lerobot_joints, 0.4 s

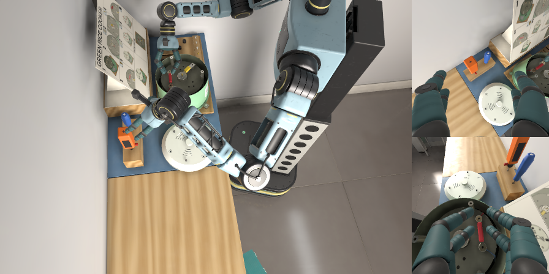R joints 46 7 -37 67 72 -86 23, 520 46 982, -14 69 -71, 98 20 0, 20, tips 19 -18 131, 19 19 131, -19 18 131, -19 -18 131. L joints 17 54 7 118 62 -93 96, 507 349 1123, 55 -16 -82, -28 -96 0, 112, tips 19 66 131, 19 -66 131, -19 -66 131, -19 66 131. Torso joints 786. Base. Camera 237 772 1971, 7 -42 -90, -98 -20 2
{"right_j1.pos": 45.8, "right_j2.pos": 6.5, "right_j3.pos": -36.9, "right_j4.pos": 67.0, "right_j5.pos": 71.9, "right_j6.pos": -85.5, "right_j7.pos": 22.6, "right_grip.pos": 18, "right_thumb_x.pos": 18.6, "right_thumb_y.pos": -17.9, "right_thumb_z.pos": 131.0, "right_index_x.pos": 18.6, "right_index_y.pos": 18.7, "right_index_z.pos": 131.1, "right_middle_x.pos": -18.6, "right_middle_y.pos": 18.2, "right_middle_z.pos": 131.0, "right_ring_x.pos": -18.6, "right_ring_y.pos": -18.0, "right_ring_z.pos": 130.9, "left_j1.pos": 17.3, "left_j2.pos": 53.6, "left_j3.pos": 6.6, "left_j4.pos": 118.1, "left_j5.pos": 62.0, "left_j6.pos": -92.5, "left_j7.pos": 96.1, "left_grip.pos": 100, "left_thumb_x.pos": 18.5, "left_thumb_y.pos": 66.1, "left_thumb_z.pos": 131.1, "left_index_x.pos": 18.6, "left_index_y.pos": -66.1, "left_index_z.pos": 131.1, "left_middle_x.pos": -18.6, "left_middle_y.pos": -66.0, "left_middle_z.pos": 131.1, "left_ring_x.pos": -18.6, "left_ring_y.pos": 66.1, "left_ring_z.pos": 131.1, "t1.pos": 786.3, "forward.pos": 0.0, "left.pos": 0.0, "turn_left.pos": 0.0}

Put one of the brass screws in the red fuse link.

{"right_j1.pos": 45.8, "right_j2.pos": 6.6, "right_j3.pos": -37.0, "right_j4.pos": 67.2, "right_j5.pos": 72.1, "right_j6.pos": -85.6, "right_j7.pos": 22.8, "right_grip.pos": 18, "right_thumb_x.pos": 18.6, "right_thumb_y.pos": -17.9, "right_thumb_z.pos": 131.0, "right_index_x.pos": 18.6, "right_index_y.pos": 18.3, "right_index_z.pos": 131.0, "right_middle_x.pos": -18.6, "right_middle_y.pos": 18.7, "right_middle_z.pos": 130.9, "right_ring_x.pos": -18.6, "right_ring_y.pos": -18.5, "right_ring_z.pos": 130.9, "left_j1.pos": 17.6, "left_j2.pos": 53.6, "left_j3.pos": 6.4, "left_j4.pos": 118.0, "left_j5.pos": 62.0, "left_j6.pos": -92.6, "left_j7.pos": 96.1, "left_grip.pos": 100, "left_thumb_x.pos": 18.5, "left_thumb_y.pos": 66.1, "left_thumb_z.pos": 131.0, "left_index_x.pos": 18.6, "left_index_y.pos": -66.2, "left_index_z.pos": 131.0, "left_middle_x.pos": -18.6, "left_middle_y.pos": -66.2, "left_middle_z.pos": 131.0, "left_ring_x.pos": -18.6, "left_ring_y.pos": 66.2, "left_ring_z.pos": 131.0, "t1.pos": 826.8, "forward.pos": -0.1, "left.pos": 0.1, "turn_left.pos": 0.0}
